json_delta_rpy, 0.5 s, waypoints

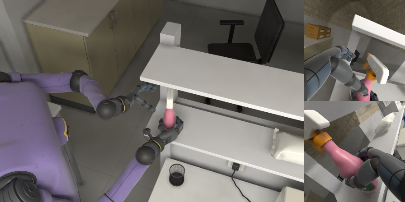R 614 -49 92, 40 90 -16, 92 -40 0, 45, tips 17 11 106, 26 71 107, 7 71 107. L 559 -10 213, 83 -31 -46, -41 -90 -12, 83, tips 17 11 104, 26 -92 107, 7 -92 107. Camera 213 -823 1143, 27 63 -73, 91 -41 -2

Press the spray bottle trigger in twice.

{"right": {"position": {"x": -0.5, "y": 0.1, "z": 1.4}, "grip": 0.36, "thumb": {"thumb_x": 4.1, "thumb_y": 28.2, "thumb_z": -6.1}, "index": {"index_x": 0.0, "index_y": -20.0, "index_z": -4.8}, "middle": {"middle_x": 0.0, "middle_y": -12.0, "middle_z": -1.9}}, "left": {"position": {"x": 33.1, "y": -13.9, "z": -13.3}, "rotation": {"roll": 0.3, "pitch": -0.4, "yaw": 0.0}, "index": {"index_x": 0.0, "index_y": 0.1, "index_z": 0.0}, "middle": {"middle_x": 0.0, "middle_y": 0.1, "middle_z": 0.0}}}
